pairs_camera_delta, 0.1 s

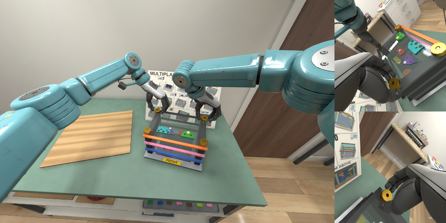R 163 26 500, 0 77 64, 100 4 -5, 31, tips 15 23 124, 24 70 126, 7 70 126. L -45 -9 543, 0 77 64, -97 -15 18, 32, tips 15 -23 125, 24 -70 126, 7 -70 126. Base. Head 4 39. Camera 508, 0 -77 -63

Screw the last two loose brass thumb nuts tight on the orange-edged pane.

R: position x=+0 y=+0 z=+0 rotation rx=+0.0 ry=-14.4 rz=-11.9 thumb thumb_x=+0 thumb_y=-1 thumb_z=+0 index index_x=+0 index_y=+0 index_z=+0 middle middle_x=+0 middle_y=+0 middle_z=+0 | L: position x=+0 y=+0 z=+0 rotation rx=+0.0 ry=-14.4 rz=-11.8 grip=-1 thumb thumb_x=+0 thumb_y=+0 thumb_z=+0 index index_x=+0 index_y=+0 index_z=+0 middle middle_x=+0 middle_y=+0 middle_z=+0 | base forward=+0 left=+0 turn_left=+0.0 | head pan=+0.1 tilt=+0.0
